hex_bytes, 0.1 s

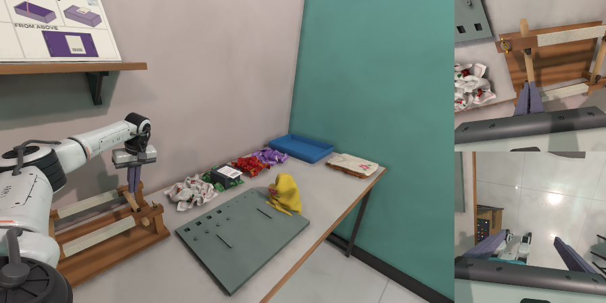R 356 198 27, 0 100 0, 66 0 -75, 128. L -344 436 646, -27 96 10, -74 -14 -65, 3. Base. Head 49 24. Camera 614, 0 41 91, 100 0 0

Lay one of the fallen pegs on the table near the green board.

800800800800800800000800800800800800800F2F9348007F6800800
